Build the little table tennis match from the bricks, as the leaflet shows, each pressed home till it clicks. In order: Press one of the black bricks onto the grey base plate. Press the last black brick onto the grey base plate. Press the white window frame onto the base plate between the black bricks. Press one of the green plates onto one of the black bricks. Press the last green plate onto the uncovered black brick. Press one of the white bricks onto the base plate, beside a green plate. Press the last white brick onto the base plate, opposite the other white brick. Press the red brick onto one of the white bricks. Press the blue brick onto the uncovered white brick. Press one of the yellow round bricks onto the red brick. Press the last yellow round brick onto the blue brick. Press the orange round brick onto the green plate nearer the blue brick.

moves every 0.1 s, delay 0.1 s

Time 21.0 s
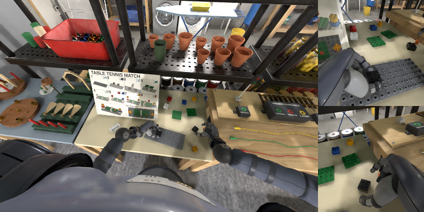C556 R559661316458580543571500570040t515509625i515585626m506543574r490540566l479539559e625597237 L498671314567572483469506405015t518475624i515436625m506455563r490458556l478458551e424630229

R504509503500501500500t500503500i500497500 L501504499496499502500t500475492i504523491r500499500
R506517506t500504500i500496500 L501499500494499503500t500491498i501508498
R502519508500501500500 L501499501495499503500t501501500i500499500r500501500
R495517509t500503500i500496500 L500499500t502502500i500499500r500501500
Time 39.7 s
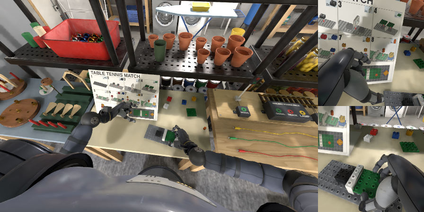C556 R517670308444581518525496597037t520511611i516580611m506546563r490543556l478542551e610611248 L464644332574567500501500400055t515501624i515406626m506456574r490460566l479461560e403622232

Lt500501500i500498500
Lt500505500i500494499
Lt500509499i500491498
Lt500509498i500492498
Lt500506499i500495499
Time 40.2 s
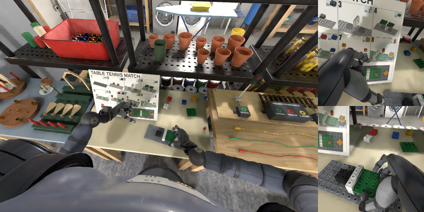C556 R517670308444581518525496597037t520511611i516581611m506546563r490543556l478542551e610611248 L464644332574567501501500400063t515506624i515400625m506456574r490460566l479461560e403622232

hold
hold
hold
R500502500496501500500t497512499i501489498 Lt500491501i500504501
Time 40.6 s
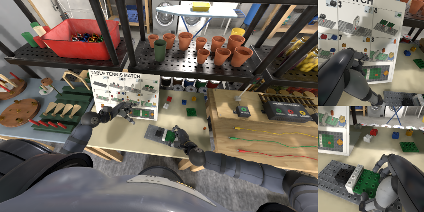C556 R517670308444581518525496597037t520511611i516581611m506546563r490543556l478542551e610611248 L464644332574567501501500400072t515512623i515394624m506456574r490460566l479461560e403622232

R500496501494501501500t499503500i500497500 Lt500489501i500511501
R500494501495500501500t501499501i500501502 Lt500493501i500508501
R500492500t501498503i500502504 L502500499t500498500i500504500
R500493499500500500500t501496505i500504506 L511501493t500493501i500506501m500500499l500500499
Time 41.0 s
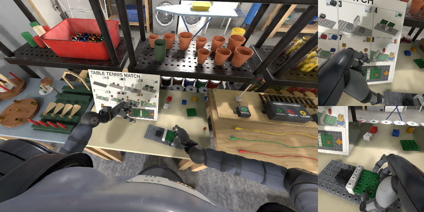C556 R517668307444582513526502597037t519512612i516581612m506546563r490543556l478542551e611610249 L464644332574567500501499400057t515502624i515404625m506456574r490460566l479461560e403622231

R501493500t500493509i500511512m500499505r500499502l500498502 L523504486t500498500i500502500m499500500l500499500
R504489500t498493509m500498507r500498506l500499503 L534506480500500501500t500496501i500506501m500500499
R509481499501500501500t499495506i500505505m500498508r500499504l501498505e511488500 L542507476500500502500t500502500i500498500m500500501l500500501
R516468499501500502500t499498502m500500505l500499503e520479497 L548508478500500503500
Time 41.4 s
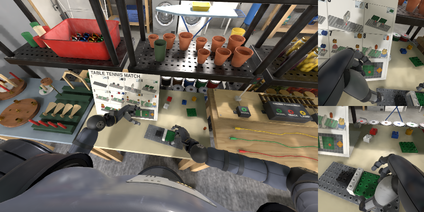C556 R518665307444582513526503597049t519504622i516592624m506544567r490542559l478541553e612608249 L473645327574567500501499400052t515499625i515408626m506456574r490460566l479460559e410624228

R523458499501500503500t499499501m500500504r500500502e527471493 L551508485t500502499e540512491
R531457501501500504500t499498500l500500502e531464487 L552508496500500502500e529512508
R539463504501499504500t497499500r500500502e532459480 L551509505500500503500e519512524
R546475506501499504500r500500502e530457473 L549508515e515512536
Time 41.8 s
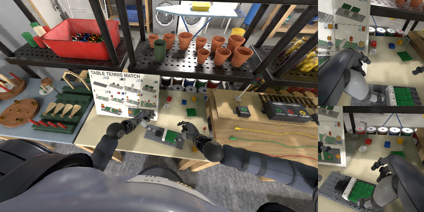C556 R527649308441579515526502596052t518501624i515593625m506543574r490541562l478540556e622597247 L494649321572570500501499400054t515500624i515406626m506456575r490460566l479461560e425630225

R551486508502500504500r500500502l500500502e525459470 L548507521500500502500e516511544
R554498509502500503500r500500502 L547507525500500502500e516509550
R556506509501500503500 L546507527500500502500e517505553
R556510507501500504500r500499501l501499501 L544508528500500503500e517501554
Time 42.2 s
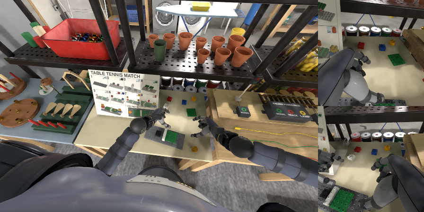C556 R548642311437576516526501597052t516501624i515593625m506543574r490541565l478540559e634579234 L516652329569572500501500400054t515500624i515406626m506456575r490460566l479461560e432634243

R554511503501500504500 L542508529e518497554
R546512495501500503500 L537507527500500502500e517494549
R539512490502500503500 L531506524500500502500e517492542
R531511486 L527507521e520492531
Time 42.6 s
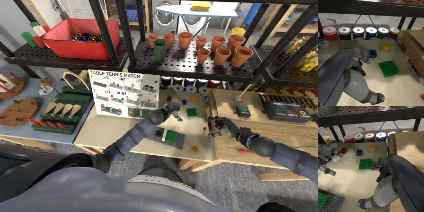C556 R570646312433572517526501597052t515501624i515593625m506543574r490540566l479539560e637572224 L533656341567574500501499400054t515500624i515406626m506456575r490460566l479461560e439633266

R519505483500499501500 L523508517500500501500e521494519
R508499483500500501500 L519509514
R504497483501500502500 L517509512500500501500
R500495482 L515509510
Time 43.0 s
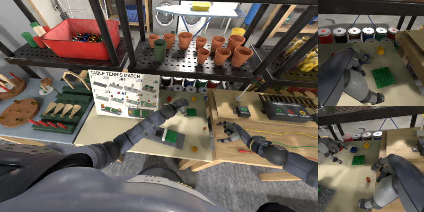C556 R580649305431570517525501597052t515501624i515593625m506543574r490540566l479539560e636571214 L544660349565576500501499400054t515500624i515406626m506456575r490460566l479461560e448631276

R494491482 L511510506
R488488483501500502500 L507510503
R486487483 L505510502
R485492484500500502500 L504507502
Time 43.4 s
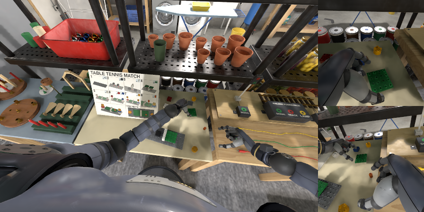C556 R578645298429568518525500597052t515501624i515593625m506543574r490540566l479539560e635569206 L549664352565576500501499400054t515500624i515406626m506456575r490460566l479461560e453629278

R484500487 L502503501
R487504492
L500500500
R498500499
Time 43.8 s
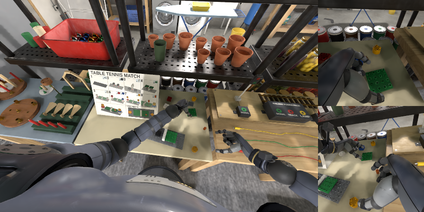C556 R572644293428567518525500597052t515501624i515593625m506543574r490540566l479539560e634570201 L550666353565576500501499400054t515500624i515406626m506456575r490460566l479461560e455629278

hold
hold
L507512501501500501500t500495499i500504500
L514523502t500494497e514496505
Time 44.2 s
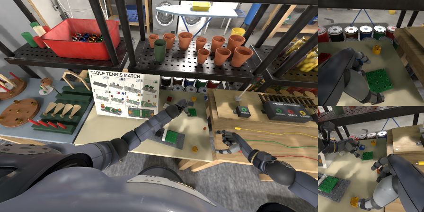C556 R571644292428567518525500597052t515501624i515593625m506543574r490540566l479539560e634571201 L550666353565576500501499400054t515500624i515406626m506456575r490460566l479461560e455629278

L517525501t500494495i500503499e514494510
L514520502500499500500t500495493i500503495e512493510
L508512500i500505492e508496506
Lt500495491i499505492
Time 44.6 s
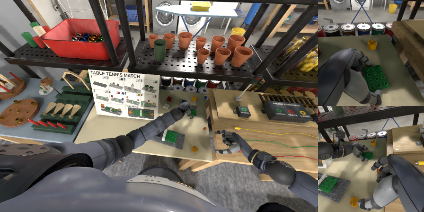C556 R571644292428567518525500597052t515501624i515593625m506543574r490540566l479539560e634570201 L556674354565576502501501400044t515492619i516411624m506456575r490460566l479461560e461627281

Lt500494491i499507492
L499504500499500501500t500494492i499507492
Lt499497499i499504501m500500499
Lt499495501i500506503m500500497r500500498l500500498
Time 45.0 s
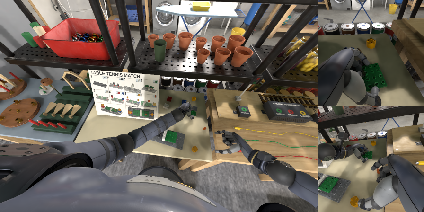C556 R571644292428567518525500597052t515501624i515593625m506543574r490540566l479539560e634570201 L557676354564577502501501400036t517487609i516416613m506456575r490460566l479461560e462626282

Lt499495501i501507503r500500497
Lm500500497l500500497
Lt499494499m500500497r500499498
L499501499
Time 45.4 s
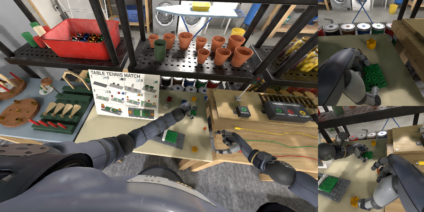C556 R571644292428567518525500597052t515501624i515593625m506543574r490540566l479539560e634570201 L557675354564577502502501400036t516487611i516417616m506456572r490460563l478461558e462626282

L498489498499502500500t499493499i500507500m500500498r500499498l501499498e489499506
L494476495499504500500t500493499i500509500m500500498e480498511
L484469490500508500500e466498512
L475470482500512500500t501492498i501510498m500500498r500500498l500500499
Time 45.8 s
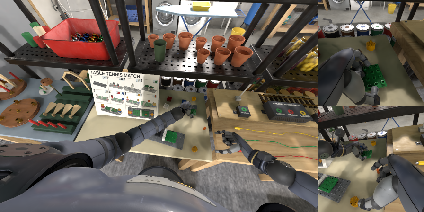C556 R571644292428567518525500597052t515501624i515593625m506543574r490540566l479539560e633570201 L556671353564577500499500400034t515486611i516417616m506456569r490459561l479460555e457626284

L468475476499515500500
L465480474499516500500t501490498i501511498r500499498l500499498e447494506
L464482474500515500500i501512498m500500499e448491505
L463481474500515500500t500489498i501513497m500500498r499499499e448485507
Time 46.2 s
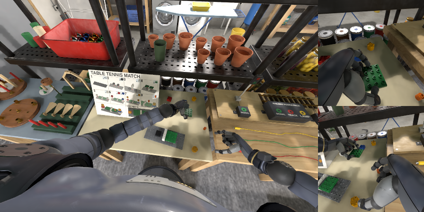C556 R571644292428567518525500597052t515501624i515593625m506543574r490540566l479539560e634571201 L544660343563577487480500402034t516486610i516418617m506456567r490459559l479460554e437625287

L463479475500516500500
L464478477499515500500t500487498i501515497m500499498r500500498l500500499
L466479479499514500500
L470480483499513499500t501486497i502517496r500499498l500500499
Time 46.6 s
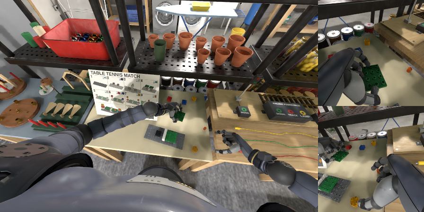C556 R571644292428567518525500597052t515501624i515593625m506543574r490540566l479539560e634570201 L528651332558577474460500409034t515486611i516418617m506456565r490458558l478459553e416617290

L476484486500509499500
L483487491500504500500
L491493494
L497498498500501500500
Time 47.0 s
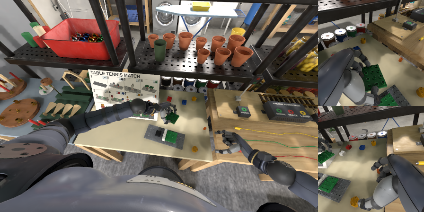C556 R571644292428567518525500597052t515501624i515593625m506543574r490540566l479539560e634570201 L518644326555577467448500414034t515486611i516418617m506455564r490457556l478459552e403608291

L500500500
hold
hold
hold
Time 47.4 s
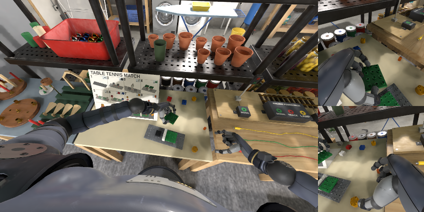C556 R571644292428567518525500597052t515501624i515593625m506543574r490540566l479539560e634570201 L517644325555577467448500415034t515486611i516418617m506455564r490457556l478459552e402608291

B500500505
B500500518
L499500500 B500500537
R499500501 B500500552
R498500501 B500500560
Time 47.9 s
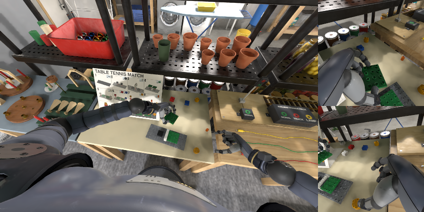C556 R571644292428567518525500597052t515501624i515593625m506543574r490540566l479539560e633570201 L517644325554577467448500415034t515486611i516418617m506455564r490457556l478459552e402608292

L498500500 B500500560
B500500552
B500500538
B500500519
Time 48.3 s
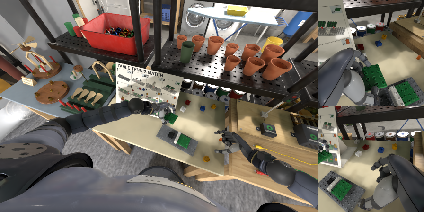C556 R571644292428567518525500597052t515501624i515593625m506543574r490540566l479539560e634571201 L516644325555577467448500415034t515486611i516418617m506455564r490457556l478459552e402607291

L502500500
R501500499
hold
hold
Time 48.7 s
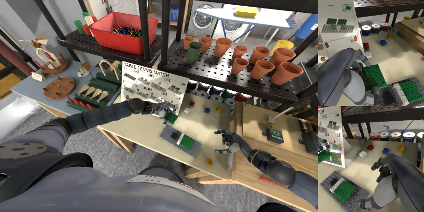C556 R571644292428567518525500597052t515501624i515593625m506543574r490540566l479539560e634570201 L517644325555577467448500415034t515486611i516418617m506455564r490457556l478459552e402608291

hold
L501508492
L504518483501499499500
L508524472501499498500
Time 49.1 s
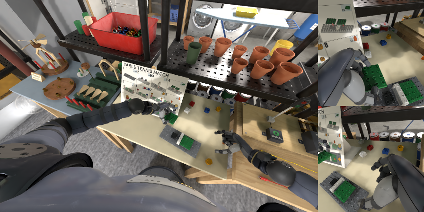C556 R571644292428567518525500597052t515501624i515593625m506543574r490540566l479539560e634570201 L517645324555577467448500415034t515486611i516418617m506455564r490457556l478459552e402608290

L511526466501498497500
L509529469502498497500
L506529477502498497500
L503526487
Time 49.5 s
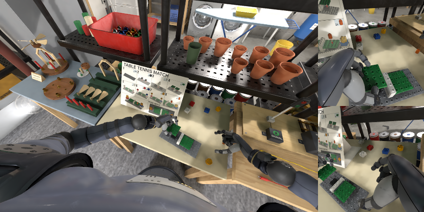C556 R571644292428567518525500597052t515501624i515593625m506543574r490540566l479539560e634570201 L521656312558576470450504414034t515486611i516418617m506455564r490457556l478459552e404617279

L501522495
L500513499
hold
hold
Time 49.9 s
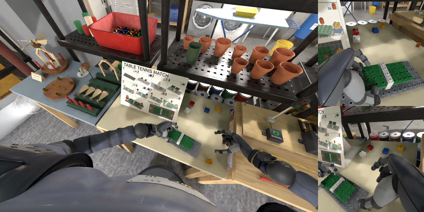C556 R571644292428567518525500597052t515501624i515593625m506543574r490540566l479539560e634570201 L522665308559575471451505413034t515486611i516418617m506455564r490457556l478459552e406620273

hold
hold
L502502501500500499500
L505503502
L504503501
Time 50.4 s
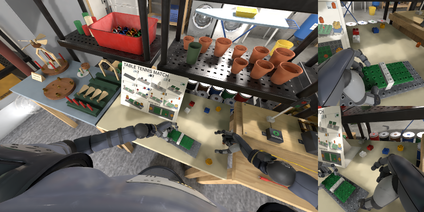C556 R571644292428567518525500597052t515501624i515593625m506543574r490540566l479539560e634570201 L522666309560575471451506413034t515486611i516418617m506455564r490457556l478459552e406621273

L501502500
L500503500
L500505500
L500507500
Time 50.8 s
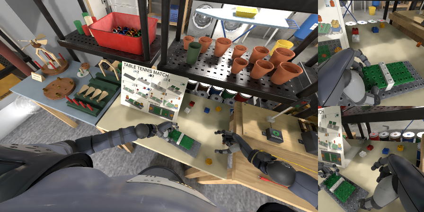C556 R571644292428567518525500597052t515501624i515593625m506543574r490540566l479539560e634570201 L523667309560575471451506413034t515486611i516418617m506455564r490457556l478459552e407621274

L500509499
L500512499
L500512499
L500511499502500500500
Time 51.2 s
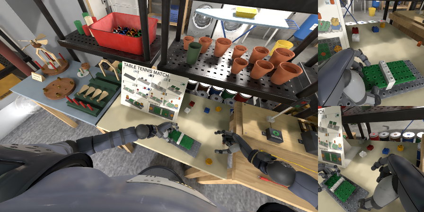C556 R571644292428567518525500597052t515501624i515593625m506543574r490540566l479539560e634571202 L523669309561574472451507413035t516486611i517418616m506455564r490457556l478459552e408622274

L500511498504500499500
L500510498503500499500
hold
hold
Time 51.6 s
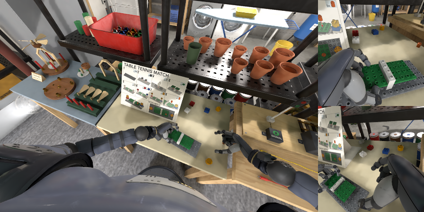C556 R571644292428567518525500597052t515501624i515593625m506543574r490540566l479539560e634571202 L523669309563573475451513414035t518486610i517418616m506455564r490457556l478459552e408622272

hold
Rt500499500i500501500
Rt500497500i500504500
Rt500492500i500508500
Rt500489499i500510499
Rt500491499i500508499
hold
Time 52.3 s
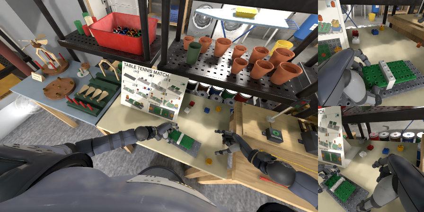C556 R571644292428567518525500597067t515491624i515603624m506543574r490540566l479539560e634571202 L523669309563573475451513414035t518486610i517418616m506455564r490457556l478459552e408622271

hold
hold
hold
R496488504500498498500t500508501i500492501 L500502500497500503500t499493499i500509499m500500499
R491477506501495496500t500511501i500488501 L500497500494500505500t501500500i500501500m500499500
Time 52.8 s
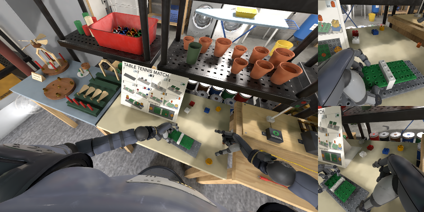C556 R571644292428567518525500597070t515488623i515604624m506543574r490540566l479539560e634571202 L523669309563573475451513414035t518486610i517418616m506455564r490457556l478459552e408622271

R489479507501494496500t500514501i500489500 L501496500t500502502i500499502m500500501
R489488506501495497500t500512500 L500496500t500502504i500497505m500500501
R490491506502496497500t500512500i500492499 Lt500504507i500495507
R490492505502496496500t500504500i500496500 L500498500t501506509i500492507m500501502r500501502l500500502
